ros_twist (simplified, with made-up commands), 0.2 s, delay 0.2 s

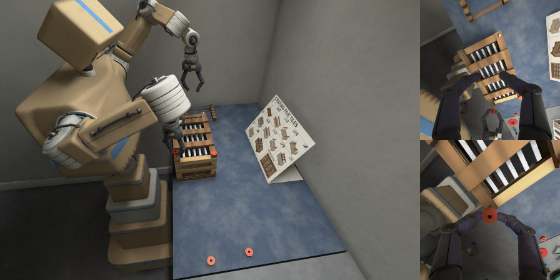R 276 -81 205, 0 1 -100, 79 -61 0, 23, tips 0 -20 146, 0 19 145. L 380 209 350, 0 0 -100, 94 -34 0, 34, tips 0 26 146, 0 -25 146. Base. Camera 333 -691 821, 12 73 -68, 99 -14 2

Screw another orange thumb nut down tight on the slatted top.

right_twist: {linear: {x: 0.003, y: -0.005, z: -0.022}, angular: {x: 0.03, y: 0.00, z: 1.24}}
right_gripper: {position: 0.008}
right_thumb: {thumb_x: 0.000, thumb_y: 0.000, thumb_z: 0.000}
right_index: {index_x: 0.000, index_y: 0.000, index_z: 0.000}
left_twist: {linear: {x: 0.000, y: 0.000, z: 0.000}, angular: {x: 0.00, y: 0.00, z: 0.00}}
left_gripper: {position: 0.034}
left_thumb: {thumb_x: 0.000, thumb_y: 0.000, thumb_z: 0.000}
left_index: {index_x: 0.000, index_y: 0.000, index_z: 0.000}
cmd_vel: {linear: {x: 0.000, y: 0.000}, angular: {z: 0.00}}
